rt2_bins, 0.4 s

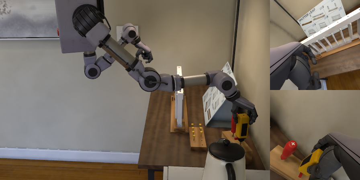R 683 -357 196, 0 -1 -100, 100 -7 0, 35, tips 15 22 124, 23 72 125, 5 73 126, -13 73 121, -32 67 109. L 370 286 306, -12 5 -99, -99 0 12, 9, tips 15 -29 108, 22 -63 109, 5 -43 74, -11 -40 66, -27 -37 60. Base. Camera -1 -1469 853, 16 91 -37, 98 -19 -3

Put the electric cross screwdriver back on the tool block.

0 129 128 127 128 128 128 172 123 90 146 130 150 135 128 142 133 129 134 129 128 128 128 128 128 128 128 128 128 231 128 128 128 128 128 128 128 128 128 128 128 128 128 128 128 128 128 128
